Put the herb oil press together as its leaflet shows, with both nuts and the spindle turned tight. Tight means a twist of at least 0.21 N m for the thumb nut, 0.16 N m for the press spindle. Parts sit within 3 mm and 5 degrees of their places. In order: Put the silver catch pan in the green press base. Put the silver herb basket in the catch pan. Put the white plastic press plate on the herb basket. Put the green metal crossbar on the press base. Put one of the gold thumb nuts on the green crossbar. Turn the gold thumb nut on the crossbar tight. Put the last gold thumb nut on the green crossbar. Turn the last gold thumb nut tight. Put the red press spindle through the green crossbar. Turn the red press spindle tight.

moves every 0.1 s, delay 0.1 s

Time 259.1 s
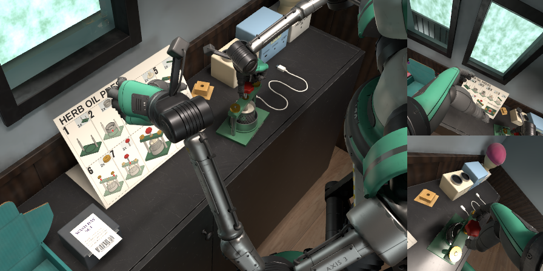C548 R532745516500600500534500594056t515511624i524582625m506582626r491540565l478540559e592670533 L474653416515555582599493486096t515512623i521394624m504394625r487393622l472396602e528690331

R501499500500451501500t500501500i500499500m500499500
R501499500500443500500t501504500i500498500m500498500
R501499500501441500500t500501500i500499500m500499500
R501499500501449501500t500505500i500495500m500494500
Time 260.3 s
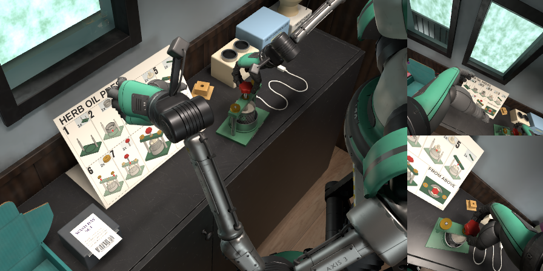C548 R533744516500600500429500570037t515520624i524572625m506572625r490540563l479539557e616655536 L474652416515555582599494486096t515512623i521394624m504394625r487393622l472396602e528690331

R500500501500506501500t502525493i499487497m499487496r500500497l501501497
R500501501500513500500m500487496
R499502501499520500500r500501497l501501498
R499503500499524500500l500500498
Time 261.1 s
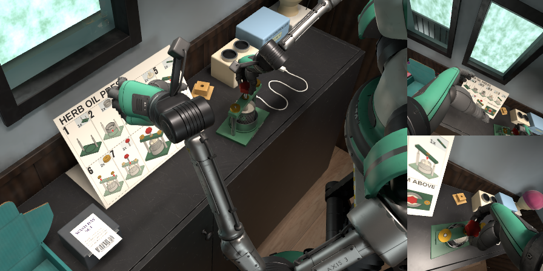C548 R532745516500600500473500596035t510521624i525570625m506572625r490541558l479541552e604662536 L474652416515555582599494486096t515512623i521394624m504394625r487393622l472396602e528690331

R501502500500526500500
R501502500500519500500t512525494r500501499l500501499
R501502500500510499500t513526493
hold
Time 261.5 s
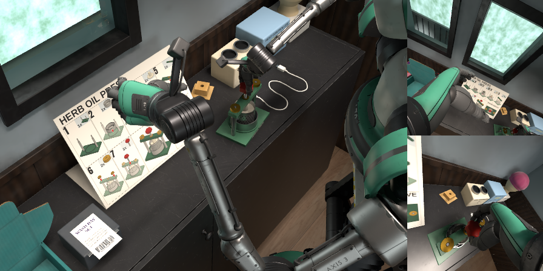C548 R532745516499600501497499600035t509521623i525570625m507572625r490542556l478542551e599666535 L474653416515555582599494486096t515512623i521394624m504394625r487393622l472396602e528690331

Rt515526493m499486496r499501499
Rt513523494i497490497m499488496
Rt506510499i498496499m500494499r500501500
R501502500499502500500t499500500i499500500m501500500r501499500
Rt500499500i500501500m500501500
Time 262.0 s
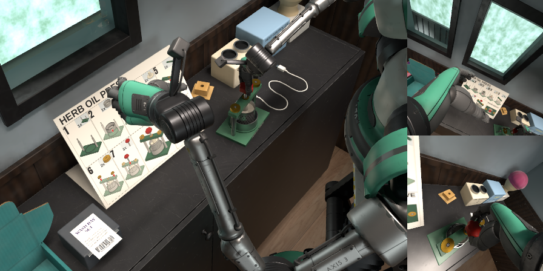C548 R532745516500600501498499600037t509520624i525571625m507573625r490543556l478542551e599666535 L474652416515555582599494486096t515512623i521394624m504394625r487393622l472396602e528690331

Rt500499500i500501500m500502500
R501494500t501498500i500502500m500502500
R501485500t500497500i500503500m500504500
R500476503500500502500t503492500i499510500m500508500r500498503l500498504
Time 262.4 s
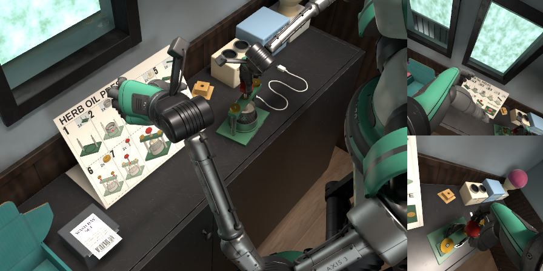C548 R533742516500600500500500600042t509517624i525574625m507576625r491542556l478542551e599665535 L474652416515555582599494486096t515512623i521394624m504394625r487393622l472396602e528690331

R499473507500500505500t504494501i499509500m500506500r499499506l500499503
R499470514501501509500t505496501r499499505l500498505
R499468520501502514500i499501500
R498466525501503517500t502500500r500500502l500500502
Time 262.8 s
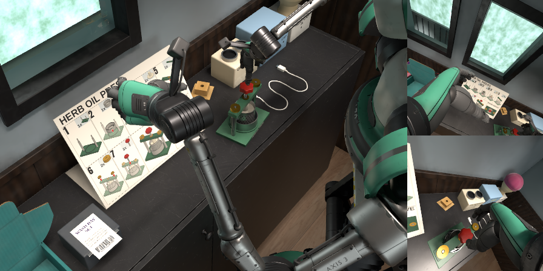C548 R532731521488599501501499600056t514511625i524582625m507582625r490540562l478539556e608658536 L474652416515555582599494486096t515512623i521394624m504394625r487393622l472396602e528690331

R498465527501503518500r500500502l501500502
R498464527501503518500r500500502
R498464526500503518500r500500502
R498465526501503518500r500500502l500500502
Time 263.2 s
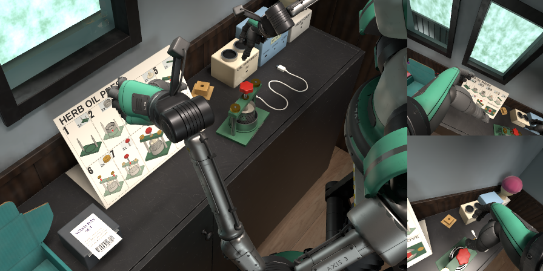C548 R530716532463593503505499600055t514511624i524582625m507582625r490540564l479539558e622648535 L474652416515555582599494486096t515512623i521394624m504394625r487393622l472396602e528690331

R498465526501503518500r500500502
R498467524501502517500e530489490
R498471522501502516500e523493490
R498478517501502512500
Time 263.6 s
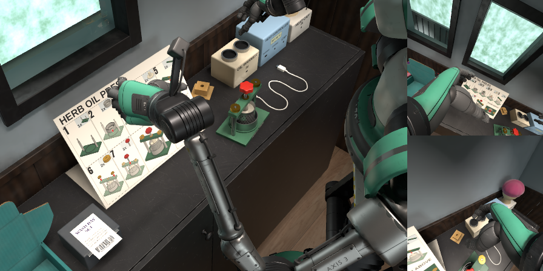C548 R528702542442581505509500600055t514511624i524582625m507582625r490540566l478539559e634643531 L474652416515555582599494486096t515512623i521394624m504394625r487393622l472396602e528690331

R499487511500501507500
R499491506500501504500
R499496503500501502500
hold
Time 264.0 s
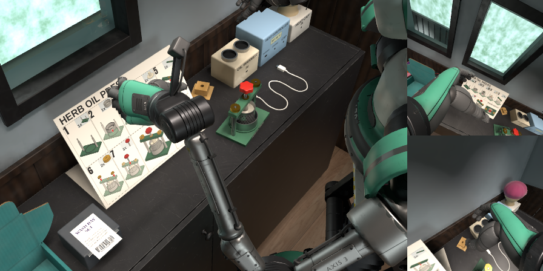C548 R527698546436577507511500599055t514511624i524582625m507582625r490540566l478539559e636642530 L474652416515555582599494486096t515512623i521394624m504394625r487393622l472396602e528690331

hold
hold
hold
hold
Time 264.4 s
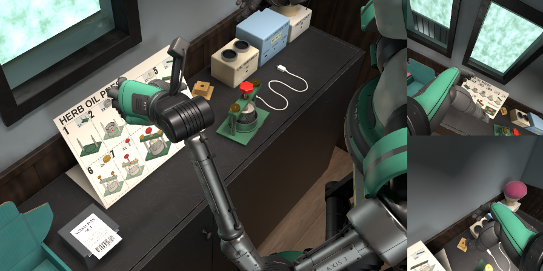C548 R527698546436577507511500599055t514511624i524582625m507582625r490540566l478539559e636642530 L474652416515555582599494486096t515512623i521394624m504394625r487393622l472396602e528690331

hold
hold
hold
hold
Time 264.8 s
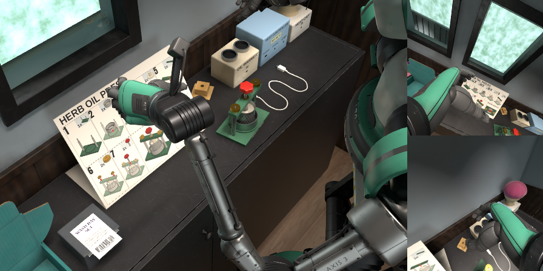C548 R527698546436577507511500599055t514511624i524582625m507582625r490540566l478539559e636642530 L474652416515555582599494486096t515512623i521394624m504394625r487393622l472396602e528690331

done
